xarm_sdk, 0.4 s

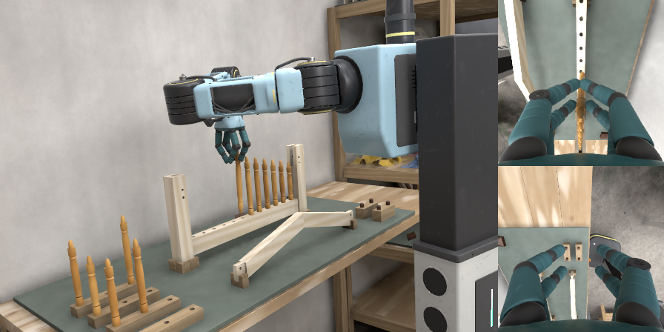R 372 -371 313, 0 0 -100, -97 -26 0, 43, tips 19 -30 131, 19 30 131, -19 30 131, -19 -30 131. L 477 215 271, 0 0 -100, 97 25 0, 0, tips 19 5 131, 19 -8 130, -19 -14 131, -19 14 131. Base. Camera -686 858 485, 84 -50 -18, -52 -85 -8
right.set_servo_cartesian([372.0, -370.5, 312.5, 179.9, -0.1, -75.2])
right.set_gripper_position(330)
right.move_thumb(18.6, -29.6, 131.2)
right.move_index(18.6, 29.9, 131.1)
right.move_middle(-18.6, 29.9, 131.1)
right.move_ring(-18.6, -29.9, 131.1)
left.set_servo_cartesian([476.9, 214.8, 271.5, 179.9, -0.1, 104.8])
left.set_gripper_position(0)
left.move_thumb(18.6, 4.8, 130.5)
left.move_index(18.6, -8.4, 130.2)
left.move_middle(-18.6, -14.3, 131.0)
left.move_ring(-18.6, 14.3, 130.8)
base.move(0.0, 0.0, 0.0)

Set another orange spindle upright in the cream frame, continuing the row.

right.set_servo_cartesian([371.9, -370.7, 312.5, 179.9, -0.1, -75.2])
right.set_gripper_position(334)
right.move_thumb(18.6, -29.9, 131.2)
right.move_index(18.6, 30.5, 131.4)
right.move_middle(-18.6, 30.4, 131.4)
right.move_ring(-18.6, -30.4, 131.4)
left.set_servo_cartesian([474.7, 215.3, 269.0, 179.8, 0.0, 104.8])
left.set_gripper_position(2)
left.move_thumb(18.6, 2.6, 128.9)
left.move_index(18.6, -5.1, 128.8)
left.move_middle(-18.6, -10.0, 129.7)
left.move_ring(-18.6, 9.5, 129.2)
base.move(0.2, 0.0, 0.0)
